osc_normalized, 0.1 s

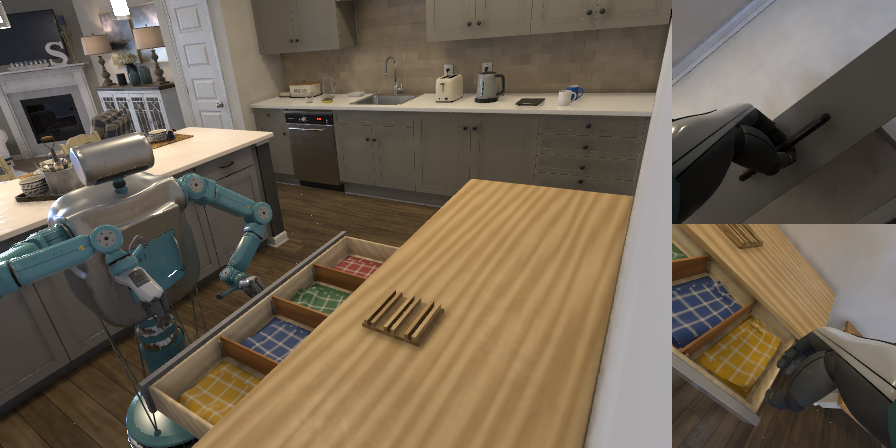R 486 -199 1003, -15 -1 -99, 99 1 -15, 35, tips 15 22 124, 21 72 125, 4 72 125. L 422 198 766, 83 -14 -54, -54 1 -84, 0, tips 15 -43 123, 20 -51 124, 5 -48 123. Base. Camera 1412 -599 1616, -56 71 -43, 81 58 -11

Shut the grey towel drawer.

[0.000, 0.000, 0.000, 0.000, 0.000, 0.000, 0.27, 0.000, 0.000, 0.000, 0.000, 0.000, 0.000, 0.000, 0.000, 0.000, 0.067, 0.004, -0.001, 0.000, 0.000, 0.000, 1.00, 0.000, 0.000, 0.000, 0.000, 0.000, 0.000, 0.000, 0.000, 0.000, 0.000, 0.000, 0.000]
